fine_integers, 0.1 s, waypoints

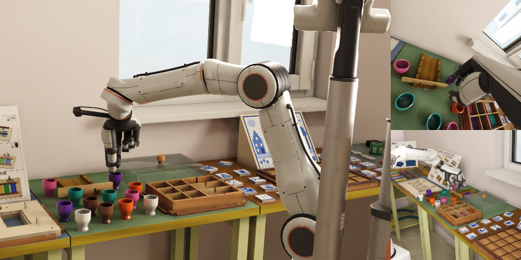R 733 13 882, 9 -9 -99, 73 -67 12, 26, tips 22 43 176, 33 90 178, 9 90 178, -14 57 94, -30 55 84. Base. Camera -564 1143 1382, 64 -74 -22, -75 -66 4
73347,1284,88191,27710,12143,685,2551,2193,4312,17609,3340,8965,17767,925,9021,17771,-1434,5715,9401,-3042,5536,8423,0,0,0

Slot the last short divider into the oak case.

77187,4828,87169,26072,15345,1119,2564,2193,4304,17611,3340,8980,17770,939,9055,17766,-1442,5722,9402,-3074,5637,8358,-48,-65,1
